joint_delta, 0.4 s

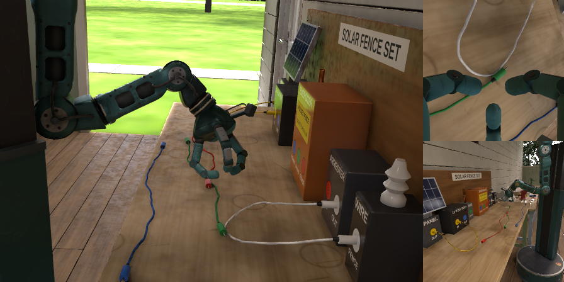R joints 37 -12 126 -15 -72 139, 249 -282 99, -31 -57 -76, -95 26 19, 30, tips 0 -24 137, 20 12 137, -20 12 136. Torso joints 759. Base. Camera -493 -763 469, 77 55 -32, 59 -81 5

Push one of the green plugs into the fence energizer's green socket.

R520507450533466470501t500500500i500500500m500500500 B500500500
